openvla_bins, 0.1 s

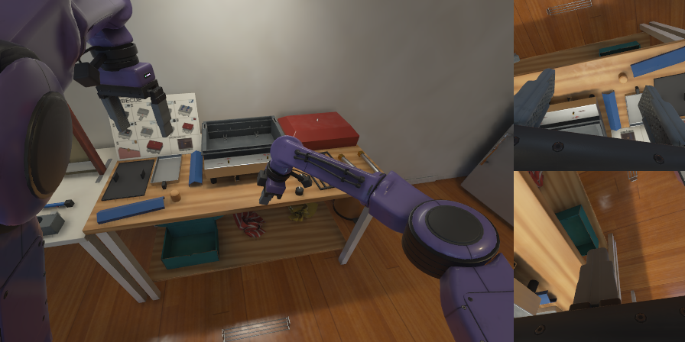R 24 93 685, -26 68 68, 0 71 -71, 0. L -240 -94 457, 0 76 65, -98 -14 17, 94. Base. Camera 1432, 0 -76 -65

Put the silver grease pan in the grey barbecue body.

127 128 128 128 128 128 0 127 128 128 128 128 128 255 125 128 128
